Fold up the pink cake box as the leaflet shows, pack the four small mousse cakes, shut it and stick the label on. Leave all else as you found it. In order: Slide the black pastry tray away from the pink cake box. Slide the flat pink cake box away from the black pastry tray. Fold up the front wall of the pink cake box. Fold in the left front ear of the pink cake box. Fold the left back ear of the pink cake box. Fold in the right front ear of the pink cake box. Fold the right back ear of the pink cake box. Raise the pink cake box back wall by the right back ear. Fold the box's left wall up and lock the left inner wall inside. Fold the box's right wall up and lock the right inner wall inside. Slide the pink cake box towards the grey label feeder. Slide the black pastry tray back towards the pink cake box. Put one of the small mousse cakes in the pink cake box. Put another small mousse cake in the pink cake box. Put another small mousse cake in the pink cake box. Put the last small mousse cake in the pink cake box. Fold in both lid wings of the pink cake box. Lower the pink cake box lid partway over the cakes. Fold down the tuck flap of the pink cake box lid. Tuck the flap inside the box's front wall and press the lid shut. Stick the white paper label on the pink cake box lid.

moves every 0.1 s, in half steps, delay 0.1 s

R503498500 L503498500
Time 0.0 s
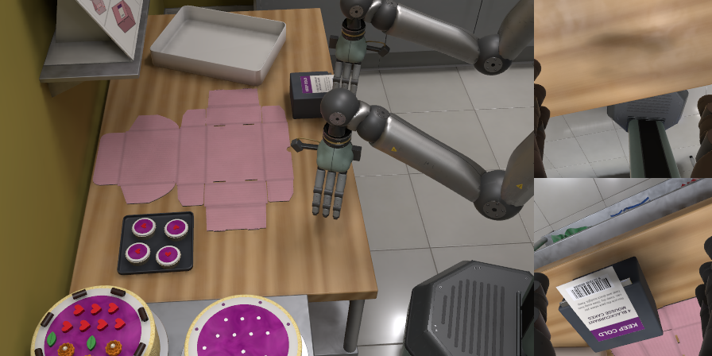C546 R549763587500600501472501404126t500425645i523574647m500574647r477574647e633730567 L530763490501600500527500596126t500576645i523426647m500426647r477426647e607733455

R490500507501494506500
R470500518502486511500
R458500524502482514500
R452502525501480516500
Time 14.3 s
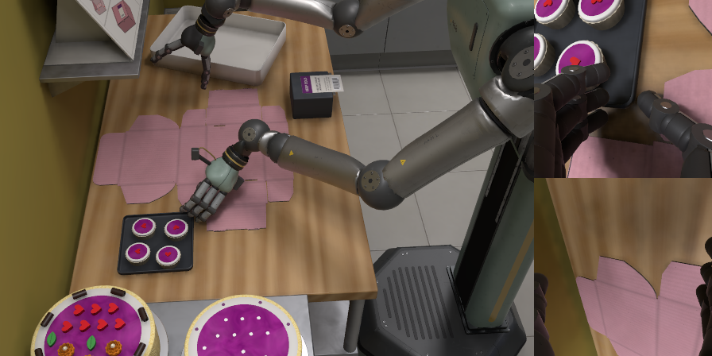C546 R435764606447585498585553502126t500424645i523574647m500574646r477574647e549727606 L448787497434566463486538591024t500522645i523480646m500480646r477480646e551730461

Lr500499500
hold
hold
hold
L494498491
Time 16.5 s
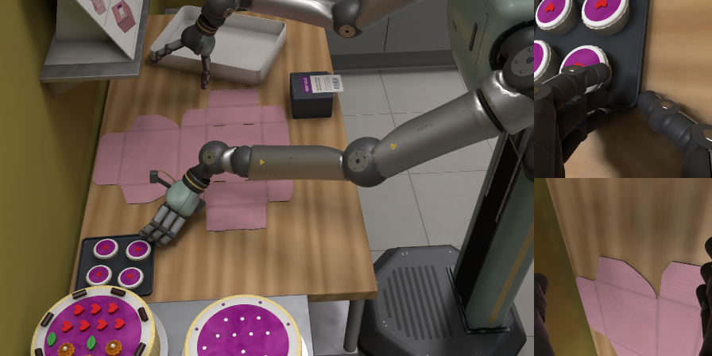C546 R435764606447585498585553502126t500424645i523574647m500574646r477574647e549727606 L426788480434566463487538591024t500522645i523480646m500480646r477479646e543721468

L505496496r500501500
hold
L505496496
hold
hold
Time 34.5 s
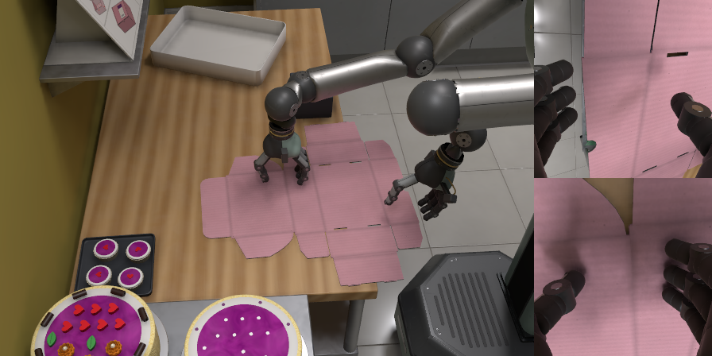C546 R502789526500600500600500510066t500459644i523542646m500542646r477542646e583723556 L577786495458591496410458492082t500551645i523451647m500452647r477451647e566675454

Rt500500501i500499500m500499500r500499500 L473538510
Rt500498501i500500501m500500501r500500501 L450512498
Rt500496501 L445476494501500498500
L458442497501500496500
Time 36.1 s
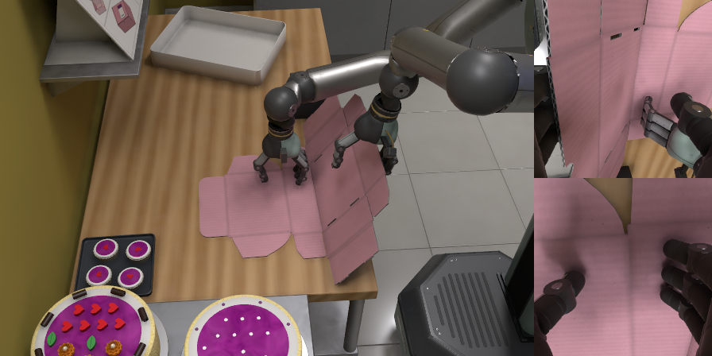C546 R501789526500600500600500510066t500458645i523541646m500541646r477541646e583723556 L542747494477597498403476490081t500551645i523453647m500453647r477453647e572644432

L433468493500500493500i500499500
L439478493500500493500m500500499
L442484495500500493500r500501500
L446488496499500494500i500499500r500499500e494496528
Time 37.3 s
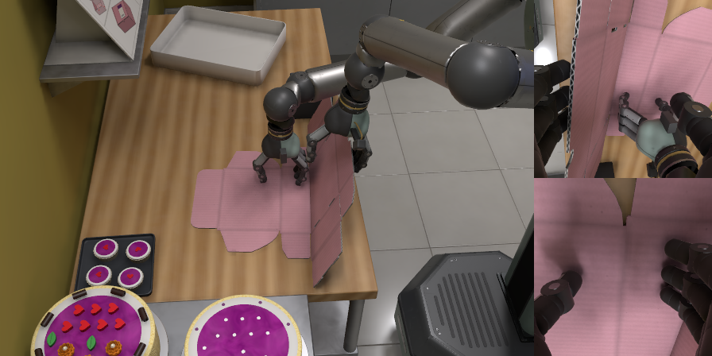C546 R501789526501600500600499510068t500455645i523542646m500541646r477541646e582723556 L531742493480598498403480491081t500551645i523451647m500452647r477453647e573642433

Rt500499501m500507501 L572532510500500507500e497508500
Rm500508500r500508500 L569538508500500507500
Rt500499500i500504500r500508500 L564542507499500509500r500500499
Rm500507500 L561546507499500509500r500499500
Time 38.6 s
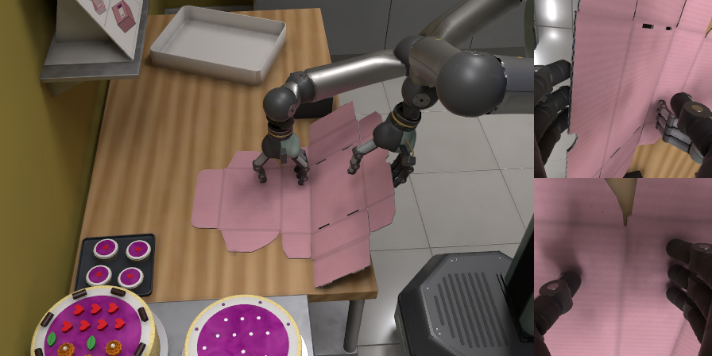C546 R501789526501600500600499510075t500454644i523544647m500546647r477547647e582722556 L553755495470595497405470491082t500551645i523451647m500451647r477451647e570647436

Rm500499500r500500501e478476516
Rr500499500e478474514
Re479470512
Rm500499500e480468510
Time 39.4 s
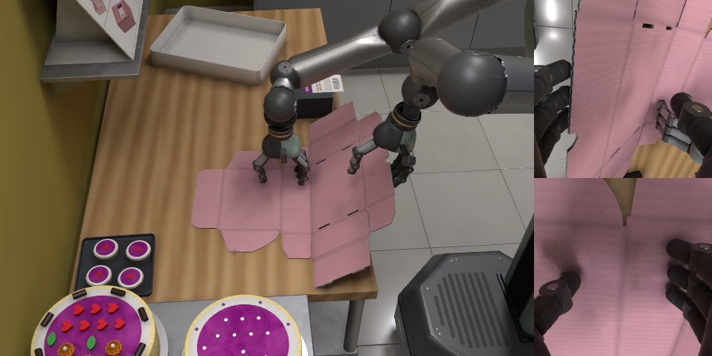C546 R501789525501600500599499510074t500454644i523544646m500546646r477546646e571705559 L553755495470595497405470491082t500551645i523451647m500451647r477451647e570647436

Re491470486
R506514505m500497501r500497501e492470480
Ri500507500e494470474
R505514506t500501500e499468464
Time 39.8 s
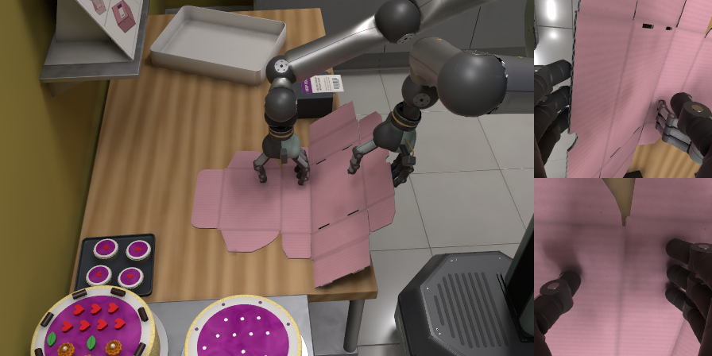C546 R501789525501600500600499510074t500454645i523543647m500545647r477546646e568696555 L553755495470595497405470491082t500551645i523451647m500451647r477451647e570647436

R505508506t500503500i500498500m500497500r500497500e501478471 L502502501t500497500i500503500m500503500r500503500
R505494506500500503500t500507500i500491500m500494500r500494500e503488482 L506510502t500493500i500506500m500506500r500507500
R504478505499500504500t500510500i500488500m500491500r500491500e502496494 L510516503500500503500t500490500i500509500m500509500r500510500
R502464501t500511500i500489500m500489500r500489500e498500513 L512518504t500490500i500511500m500511500r500511500
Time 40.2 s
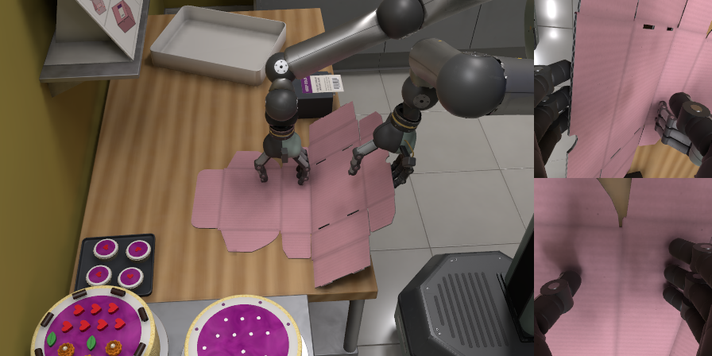C546 R502789526501600500600499509070t500455645i523544647m500542647r477542647e568690549 L553756495470595497405470491077t500549645i523453647m500454647r477453647e570648436

R513460502t500511500i500489500m500489500r500489500e489504542 L513518502t500492500i500511500m500511500r500511500
R526458504t500512500i500489500m500489500r500489500e483508574 L519526501499500502500t500494500i500512500m500512500r500512500
R535450506t500507498i500496499m500496499r500496499e482492579 L525536503499500504500t500493500i500512500m500512500r500512500
R543454506500500500500t500501500i500499500m500499500r500499500e484480573 L526540504499500504500t500491500i500505500m500505500r500505500
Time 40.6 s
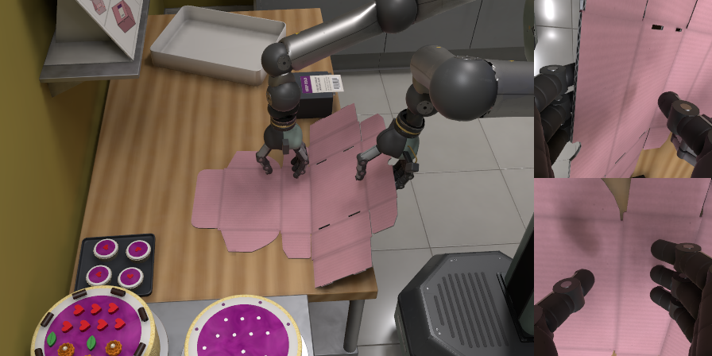C546 R503781526500600500600500510045t500467645i523530647m500530647r477530647e566691559 L556761495469595497405469491055t500539645i523466647m500467647r477466647e569651438

R555470503t500502500i500497500m500497500r500497500e491480570 L528542503499500504500t500489500i500505500m500505500r500505500
R569486500t500504500i500498500m500498500r500498500e496492564 L530544502t500495498i500503499m500503499r500503499
R574496500t500513497i500494499m500494499r500494499e501496557 L530544502500500503500t500498500i500501500m500501500r500501500
R577500499t500501500i500498500m500499500r500499500e502492551 L528544503499500504500t500497500i500501500m500501500r500501500
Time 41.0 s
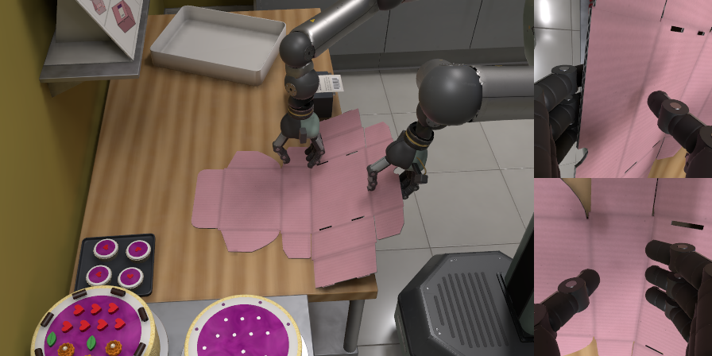C546 R515775527500600500600500509037t500471645i523527647m500526647r477526647e564688577 L562771496466594497406466491038t500530645i523474647m500474647r477474647e567659443

R576502501e503486544 L525544503499500504500t500493499i500503500m500503500r500503500
R556524501t500496501e500488520 L522546504500500507500t500486496i500507498m500507498r500507498
R530552500e498494496 L519550501500500507500t500499500i500499500m500499500r500500501
R511560498e497500483 L513552499500500507500i500498501r500498501
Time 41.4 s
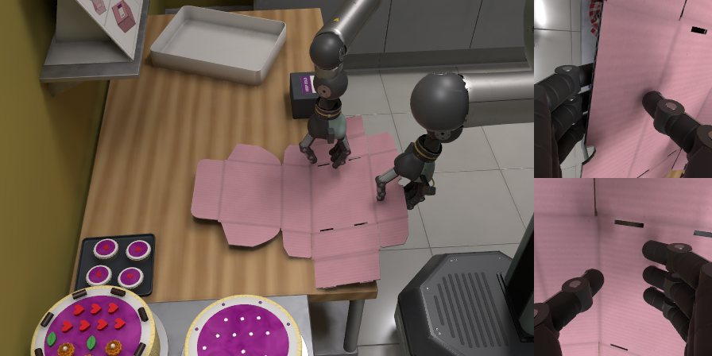C546 R530777527500600500600500509033t500474645i523525647m500525647r477525646e564685587 L567781496462593496408462491029t500524644i523477646m500477646r477477646e566668449

R501552498e500510483 L508550499500500507500i500497501m500497501r500497501e502552511
R501542498 L515524503500500503500e505546494
R503536500 L525484513501500496500e501516488
R503524500 L516460519500500490500e499484492
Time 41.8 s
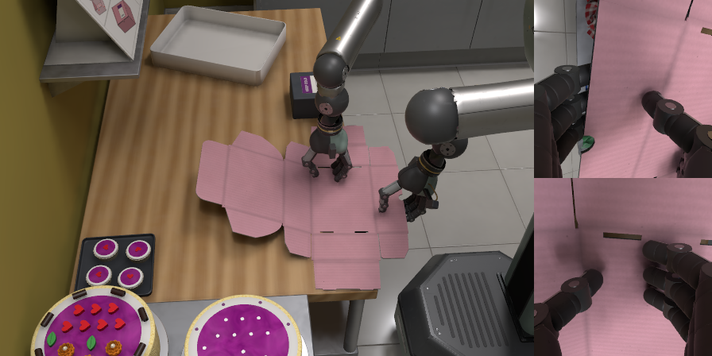C546 R531789527501600500600499510034t500473645i523525646m500525646r477525646e564687584 L569790497459591496409459491033t500526645i523475647m500475647r477475647e566678452

L496456522501500488500e497466488
Ri500501501 L477458518502500487500m500502499e499460477
Rt500500501 L462462512501500486500
L455468504501500486500
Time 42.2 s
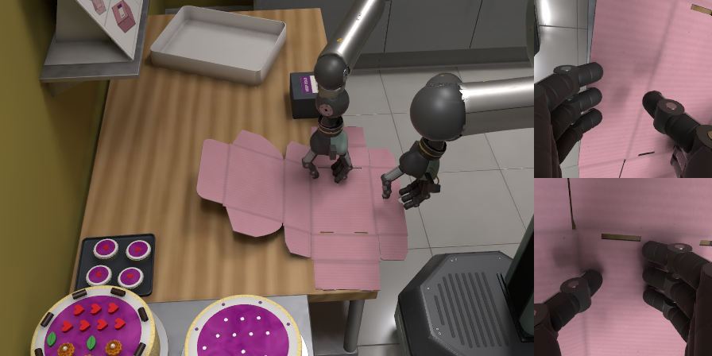C546 R531789527500600500600500510034t500473644i523524646m500524646r477525646e564687583 L570782501466594497406466491034t500526645i523475647m500474647r477475647e566673449

L453476500502500487500
Rm500501502r500501502 L448484497503500485500
Ri500501502 L444494496502500484500
L449504495502500484500
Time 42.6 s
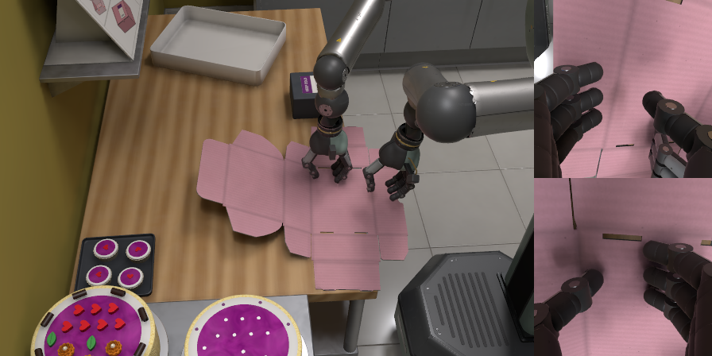C546 R531789527500600500600500510034t500474644i523525646m500525646r477525646e564687583 L561777502475597498404475491033t500526645i523475647m500475646r477475647e567668442

Rt500499501 L459512495502500487500
L466514495501500488500
L472516497501500491500
L482512497502500494500
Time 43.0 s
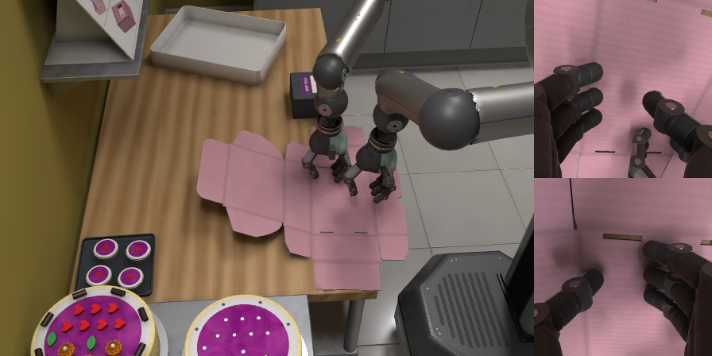C546 R531789527501600500600499510034t500474645i523525647m500525647r477525647e564687583 L550778501487599499401487491033t500526645i523475647m500475646r477475647e567669439

Rt500498501
hold
L500498500
hold
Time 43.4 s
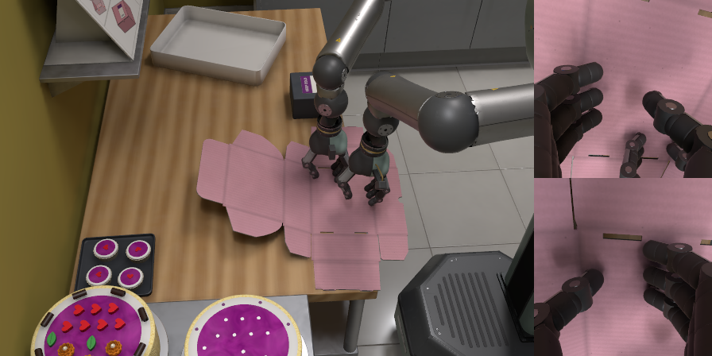C546 R531789527501600500600499510034t500474645i523525647m500525647r477525647e564687583 L548780500490599500401490491033t500526645i523475647m500475646r477475647e567670439

hold
Rt500497501
L500500500
L516492502
L538482503499500502500e499486502
Ri500502501 L552482503498500506500e499484504
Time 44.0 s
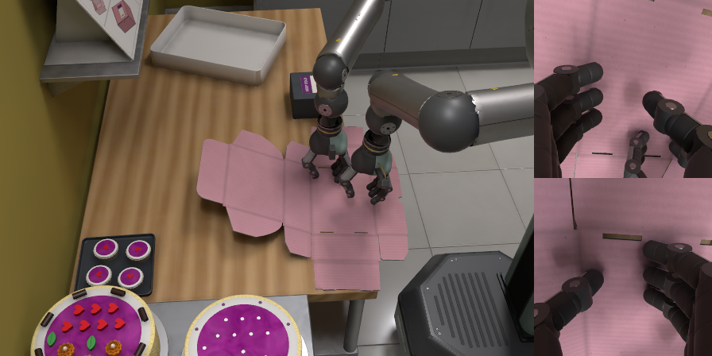C546 R531789527501600500600499510034t500474645i523525647m500525647r477525647e564687583 L550779501490599499401490491033t500526645i523475647m500475646r477475647e567670439

L556490504499500512500
L557500499499500514500
L555510493498500516500
Rm500502501 L537510493499500512500
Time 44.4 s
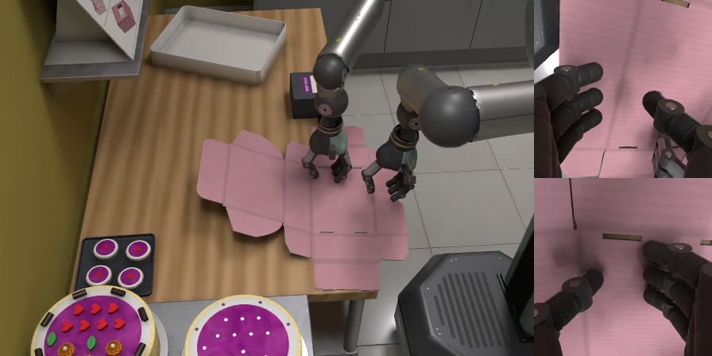C546 R531789527501600500600499510034t500474645i523525647m500525647r477525647e564687583 L563777501480598498402480491033t500526645i523475647m500475646r477475647e567668440

Rt500496501 L514504498
L503502500
hold
hold
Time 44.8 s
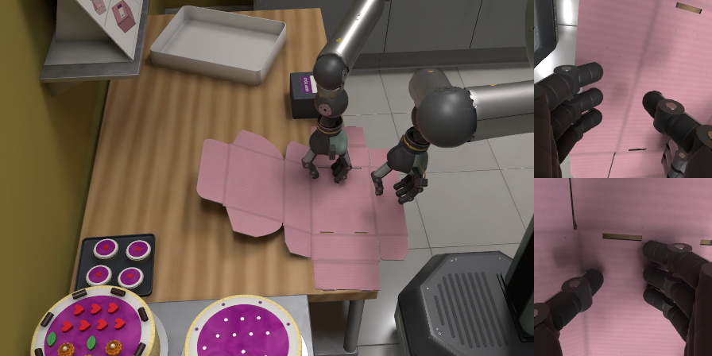C546 R531789527501600500600499510034t500474645i523525647m500525647r477525647e564687583 L566778501477597498403477491033t500526645i523475647m500475646r477475647e567669442

hold
L498500499
L497502498
Rr500502501 L497502498
Ri500503501
L498500499
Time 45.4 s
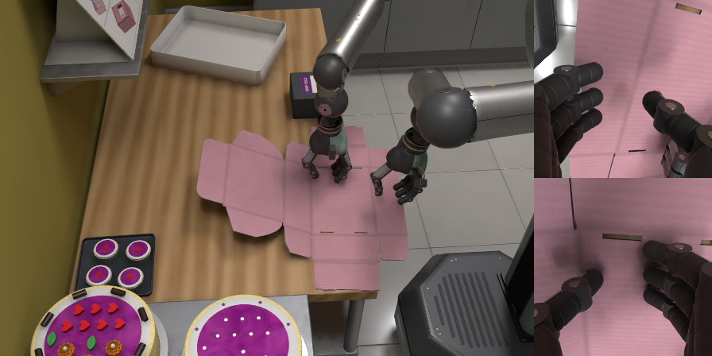C546 R531789527501600500600499510034t500474645i523525647m500525647r477525647e564687583 L566778500477597498403477491033t500526645i523475647m500475646r477475647e567670441

Rt500495501
L502500497499502504500t500502500i500498500m500498500r500498500
L519504484499510514500t500506500i500495500m500494500r500495500
L533508472498516523500t500509500i500492500m500491500r500492500
L536512471500518524500t500511500i500490500m500489500r500490500
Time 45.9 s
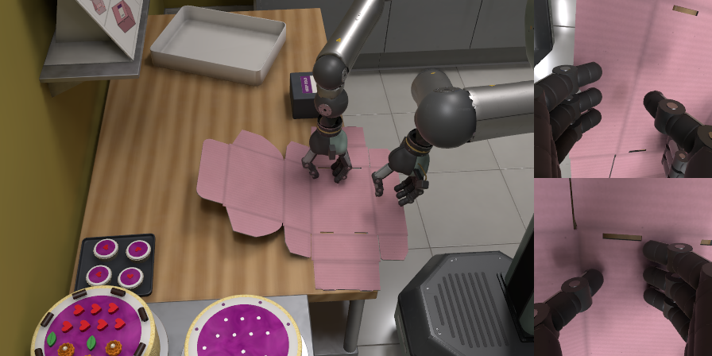C546 R531789527501600500600499510034t500474645i523525646m500525646r477525646e564687583 L567779499472596499404472494037t500528645i523473647m500473646r477473647e567670441

Rr500502502 L529520477499516522500t500512500i500489500m500489500r500489500
L519530481499508514500
Rt500495501m500503502 L509538487501504508500i500495500
L500542490501502506500
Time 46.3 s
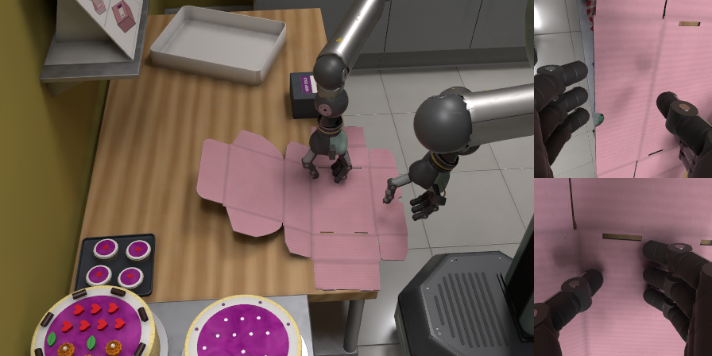C546 R531789527501600500600499510034t500473645i523525646m500525646r477525646e564687583 L573783494458591502409458504061t500540645i523461647m500461647r477461647e567675443

L491538491e511536481
Rt500495501 L476524495e513526465
L462508497e510504465
L456500500e503488472
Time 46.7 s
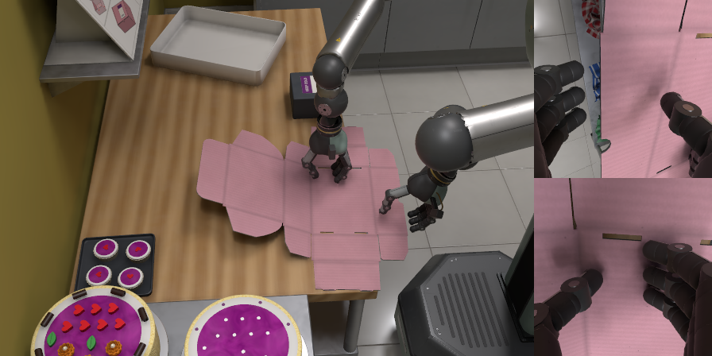C546 R531789527501600500600499510034t500473645i523525646m500525647r477525647e564687583 L572790492455589502411455505065t500542645i523460647m500460646r477460647e568682439

L456496503501500498500
L473496503
Rr500503501
L494498501
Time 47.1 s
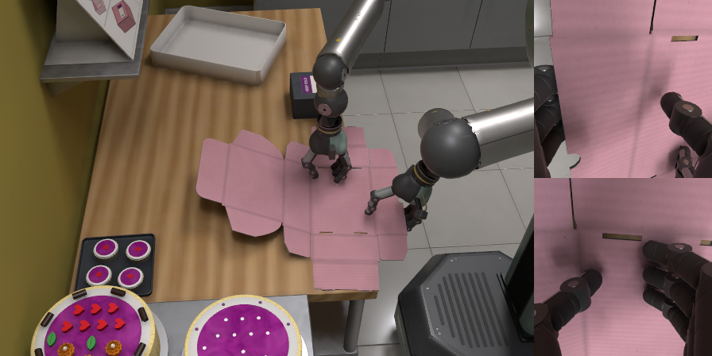C546 R531789527501600500600499510034t500473645i523525646m500525647r477525647e564687583 L563790492456590502410456505067t500542645i523457647m500458646r477458647e569680435

hold
Ri500504502 L496494502500498497500t500498500i500501500m500501500r500500499
Rm500504502r500504502 L494474505499498492500t500494500i500500499
L491456509499500487500t500491500i500500499r500501500
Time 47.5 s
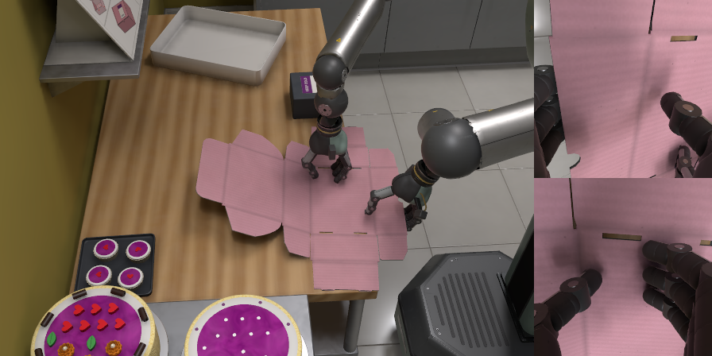C546 R531789527501600500600499510035t500473645i523525646m500525647r477524646e564687583 L563790492457590502410457504067t500542645i523457647m500457646r477457647e569680434

L484450518499500484500t500489500i500501500m500501500r500501500
Rm500504501 L478454524499498484500i500501500m500501500
Rt500497501 L466458523500498483500t500497499i500504500m500504500r500504500
L455464517500500483500t500491497i500509500m500508500r500508500
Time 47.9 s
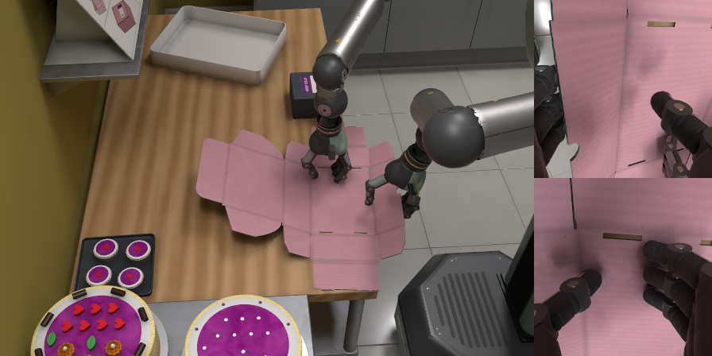C546 R531789527501600500600499510035t500472645i523525647m500525647r477525647e564687583 L561781495466594501406466505058t500532645i523456646m500456646r477456646e568672434

L447476511500500483500t500484495i500513499m500513499r500513499
Rr500504501 L441490509500498483500t500484495i500513499m500513499r500513499
L444502506500498483500t500484495i500516498m500516498r500516498
Rm500505501 L451510506501498486500t500487496i500515498m500515498r500515498e494500518
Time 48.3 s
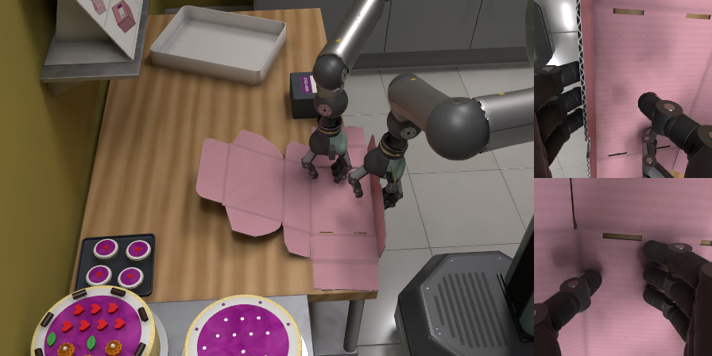C546 R531789527501600500600499510035t500472645i523525647m500525647r477525647e564687583 L551777497479598501402479505038t500520641i523463646m500464646r477464646e568668433

Rr500505502 L458516504499498487500t500490497i500514498m500514498r500514498e494502523
Rt500497502 L466516503500500490500t500495500i500510499m500510499r500510499e496510519
Lt500518507i500501502m500501502r500501502e497508510
hold
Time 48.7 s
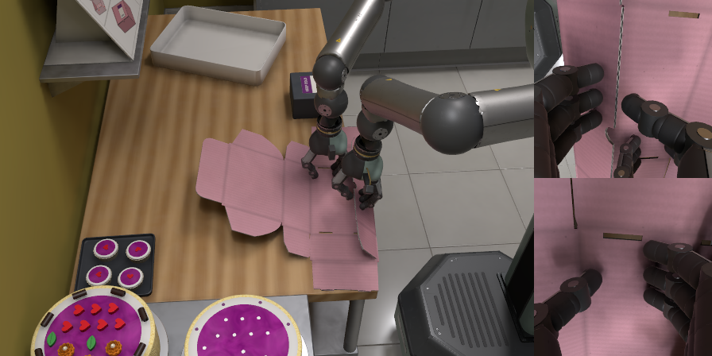C546 R531789527501600500600499509035t500473645i523525647m500525646r477525646e564687583 L543780498489599500401489505014t500508638i523476645m500476645r477475645e567669437

Rt500497501 Li500499502
Rm500503502 L497506500r500501501
Li500500501
Lr500502500
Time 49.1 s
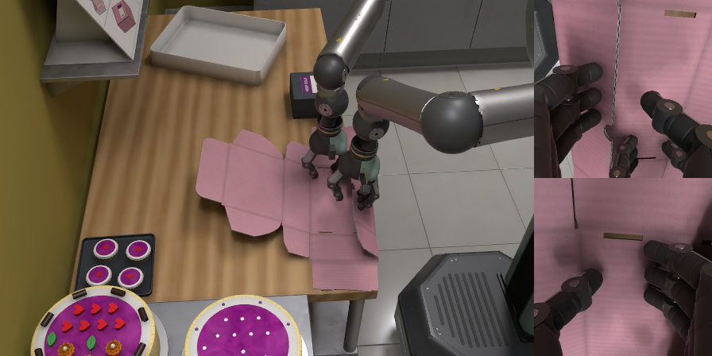C546 R531789527500600500600500509035t500473645i523526647m500526647r477525647e564687583 L542779498490599501401490505033t500525645i523474647m500474647r477474647e567669437

Rm500503501 Lm500502500
Ri500504501 L504504501
Rt500498500 L523494499r500503500
Rm500502501 L544486497500498503500i500501500m500502500
Ri500503501 L558488495499498509500r500502500
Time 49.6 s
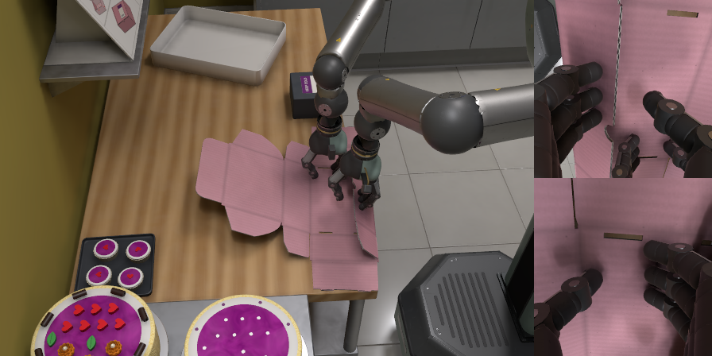C546 R531789527501600500600499509035t500473645i523526647m500526647r477525647e564687583 L543779498490599501401490505034t500527645i523474647m500475647r477475647e568668437

Rr500504501 L560496492499500514500
L560506489501500516500i500500499m500500499r500500499
L552512486501500516500m500499499
L529508491m500499500r500499500
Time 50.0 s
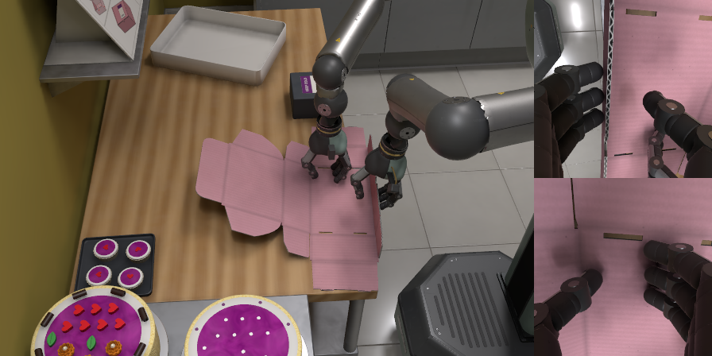C546 R531789527501600500600499509036t500473645i523526646m500526647r477525647e564687583 L554777496482598501402482505033t500527645i523475647m500476647r477476647e569668433

Rm500501502 L510502497
Lr500499500
hold
hold
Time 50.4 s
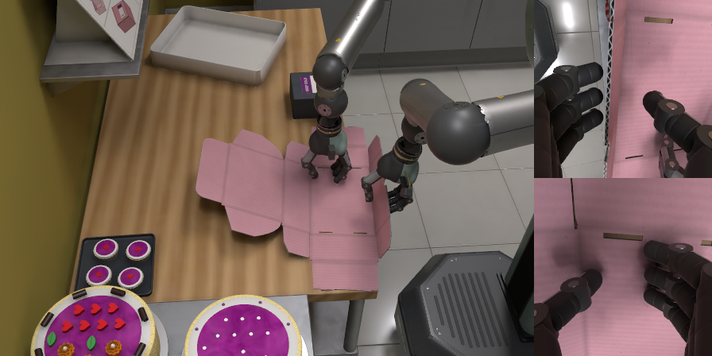C546 R531789527501600500600499509036t500473645i523526646m500526646r477525646e564687583 L560778495477597501403477505034t500527645i523475646m500475647r477476647e569669432

R504508501i500503502 L500502503500500503500t500499500m500501500r500501500
R504490501r500504502 L501506506500500507500t500495499i500502500m500503500r500502500
R502472501500502503500t500499500i500502501m500501501 L504506508501502508500t500499500i500500501m500501500r500501500
R503456500500506503500t500501500i500499500r500499500 L507502507501502508500i500501500
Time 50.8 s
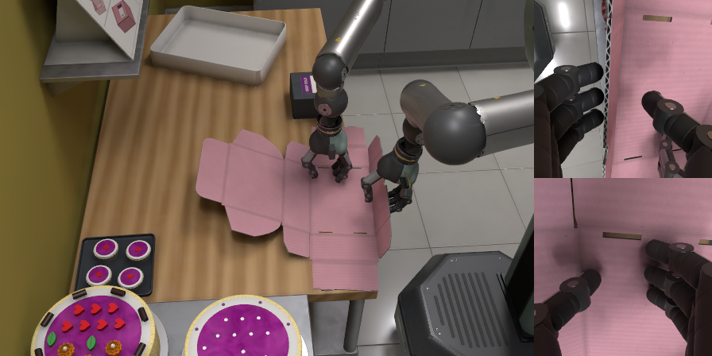C546 R531788527501600500600499509038t500472645i523528648m500527648r477529648e564686584 L559779495474597501404474505030t500525645i523475646m500477647r477476646e569670433

R511448495499516502500i500498499m500499499r500497499e494464505 L508502506500500510500
R515450493499526502500i500498499r500496499e492454501 L508504506499500509500
R510468497500522500500t500501500m500499499e495470496 L505506506500500507500
R503488500 L503506507501500508500
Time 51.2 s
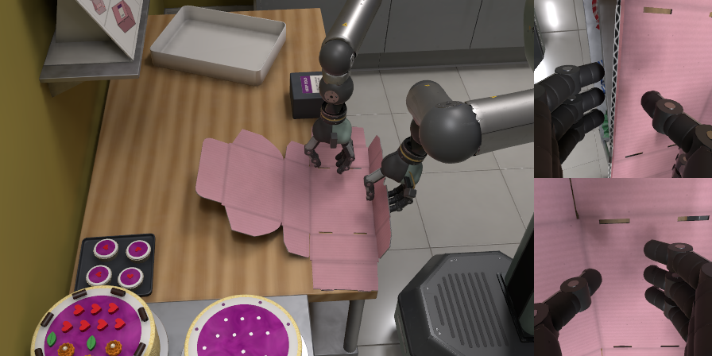C546 R532778526499600500600501496036t500472645i523526647m500526647r477526647e563679586 L560780497468595502405468505031t500525645i523476646m500476647r477477646e568671435

L503506507501500508500
R503502500 L505506506500500507500
L507504507500500507500
L507504507501502508500
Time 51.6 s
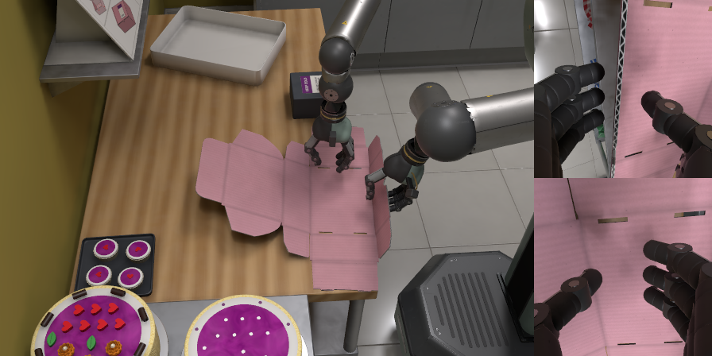C546 R532777526500600500600500494035t500473645i523526647m500525647r477525647e563678586 L560781498463593502407463505031t500525645i523476646m500476647r477477646e567673438

hold
L502502501500500503500
hold
L503500500
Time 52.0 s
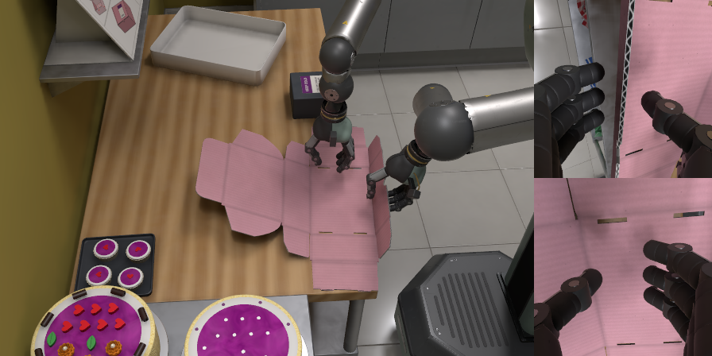C546 R532777526500600500600500494035t500473645i523526647m500525647r477525647e563678586 L561782499459591503409459505031t500525645i523476646m500476647r477477646e567674440

Lt500499500i500501500m500502500r500501500
Lt500495500i500505500m500505500r500505500
Lm500505500
Lt500495500i500505500m500505500r500505500
Lt500495500i500505500m500505500r500505500
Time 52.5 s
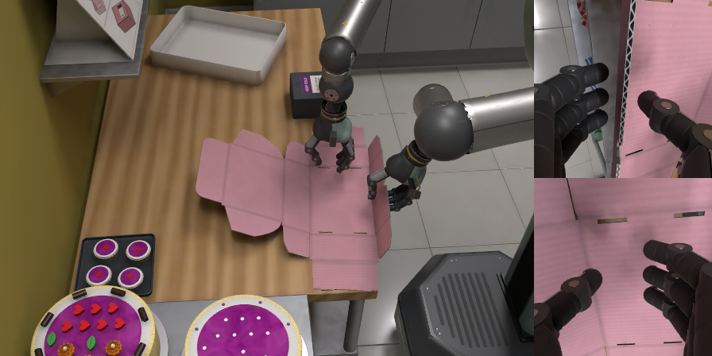C546 R532777526500600500600500494035t500473645i523526647m500525647r477525647e563678586 L561782499459591503409459505023t500521645i523480646m500481647r477481646e567675440

Lt500495500i500505500m500505500r500505500
Lt500495500i500505500m500505500r500505500
Lt500495500i500505500m500505500r500505500
Lt500496500i500505500m500505500r500505500
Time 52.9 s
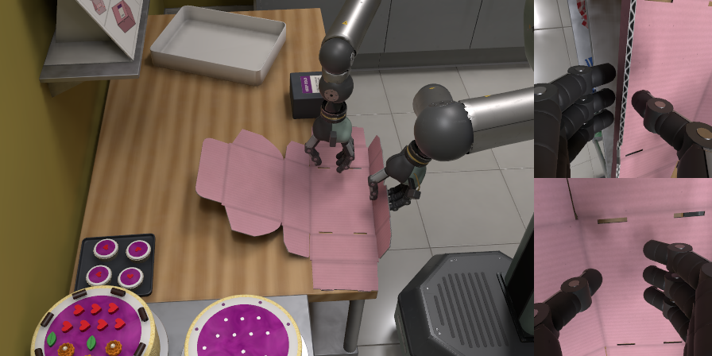C546 R532777526500600500600500494035t500473645i523526647m500525647r477525647e563678586 L561782499459591503409459505013t500517645i523485646m500486647r477485646e567675440

Lt500495500i500505500m500506500r500505500
Lt500496500i500505500m500506500r500505500
Lt500495500i500505500m500506500r500505500
Lt500495500i500505500r500505500
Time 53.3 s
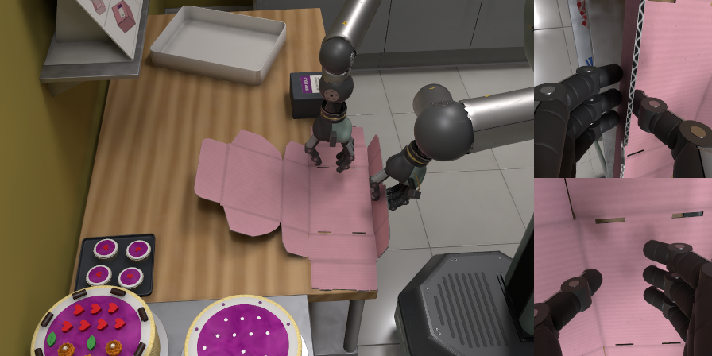C546 R532777526500600500600500494035t500473645i523526647m500525647r477525647e563678586 L561782499459591503409459505001t500511645i523491647m500492647r477492647e567675440

Lt500498499i500501500m500502499r500501500
Lt500493496i500502498m500504497r500503498
Lt500488494i500505497m500507496r500505497
Lt500488494
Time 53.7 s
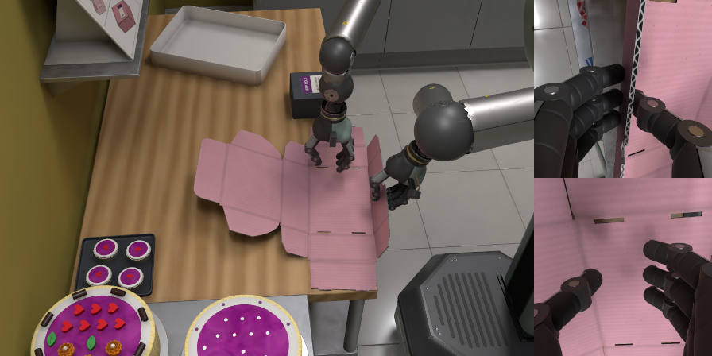C546 R532777526500600500600500494035t500473645i523526647m500525647r477525647e563678586 L561782499459591503409459505000t500510645i523493646m500493647r477493647e567675440

Li500506497m500508497r500506497
Li500506498
hold
Li500505498
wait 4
L508498506500494500500
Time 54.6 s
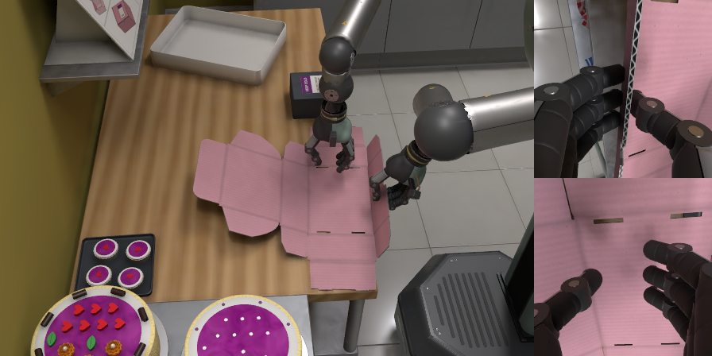C546 R532777526500600500600500494035t500473645i523526647m500525647r477525647e563678586 L561782499459591503409459505000t500510644i523493646m500494647r477493646e567675440

L513498509500490500500
L516498512499488502500
L516498512499486502500
L516498512500486500500
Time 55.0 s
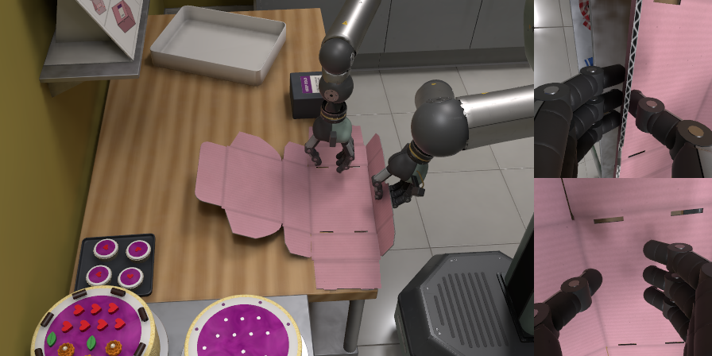C546 R532778526500600500600500494035t500473645i523526647m500525647r477525647e563678586 L563782501459591500409459500000t500509644i523493646m500494647r477493646e567676444

L515498511500488500500
L511498505
hold
hold
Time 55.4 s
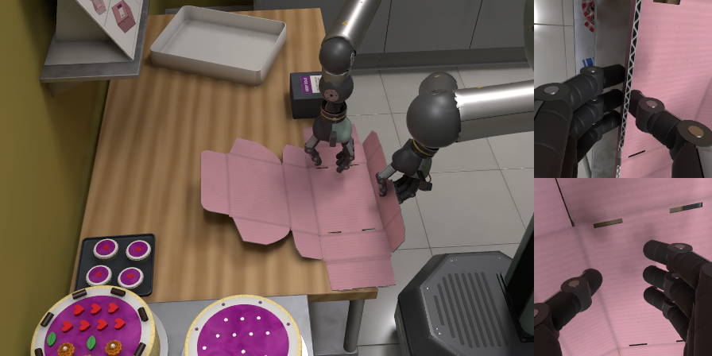C546 R532777526500600500600500494035t500473645i523526647m500525647r477525647e563678586 L565782503459591497409459493000t500509644i523493646m500494647r477493646e566677450

hold
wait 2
L504498501
L507498500
hold
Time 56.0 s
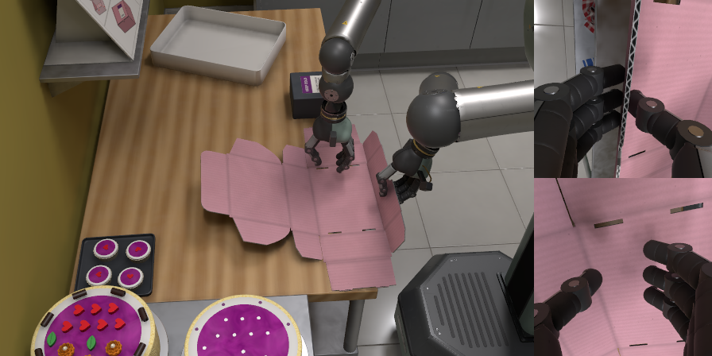C546 R532778526500600500600500494035t500473645i523526647m500525647r477525647e563678586 L565782503459591497409459493000t500509644i523493646m500494647r477493646e566677450

hold
hold
R502524487500486500500 Lt500494498i500502499m500504499r500503499
R502550477500476500500 Lt500501500i500501500m500501500r500501500
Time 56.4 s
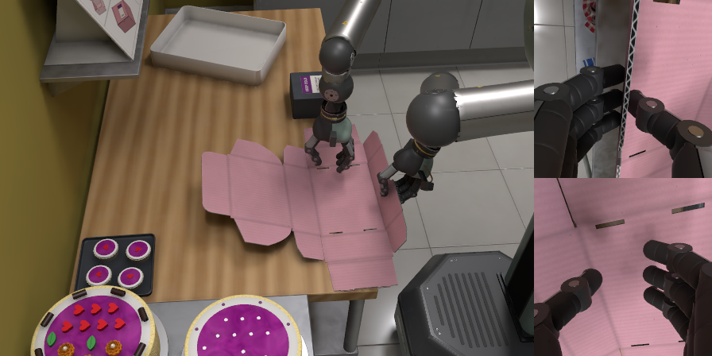C546 R532778526500600500600500495035t500473645i523526647m500525647r477525647e563678586 L566782503459591497409459493000t500509644i523493646m500494647r477493646e566677451

R501552478500480500500 Li500499500m500499500r500499500
R501542488500488500500
R502536494 Lt500500499i500499500m500499500r500499500
R503528500 L502498501t500501500i500498500m500499500r500498500
